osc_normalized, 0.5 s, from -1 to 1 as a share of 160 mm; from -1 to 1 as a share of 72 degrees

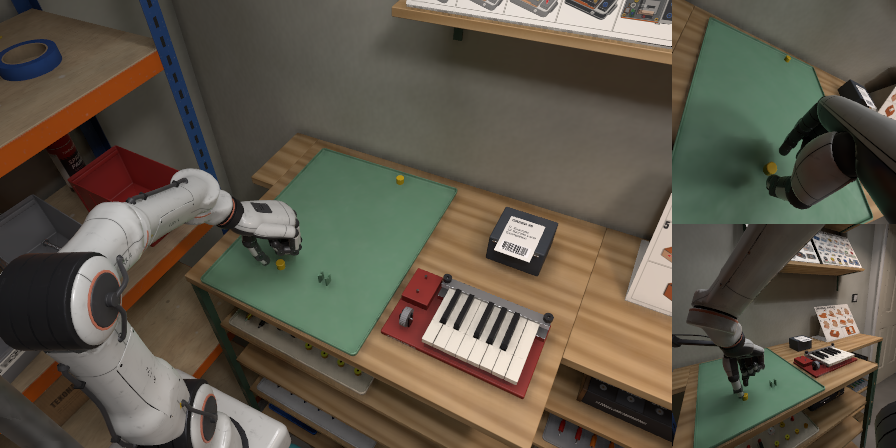R 486 96 936, -1 0 -100, 83 -55 -1, 21, tips 21 37 177, 21 96 179, 9 62 106, -14 57 94, -30 56 85. Base. Camera -86 -450 1801, 58 38 -71, 47 -88 -9

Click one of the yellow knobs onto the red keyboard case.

[0.003, 0.007, -0.083, 0.003, 0.001, -0.003, 0.70, 0.000, 0.000, 0.000, 0.000, 0.000, 0.000, 0.000, 0.000, 0.000, 0.000, 0.000, 0.000, 0.000, 0.000, 0.000, 0.000, 0.000, 0.000]
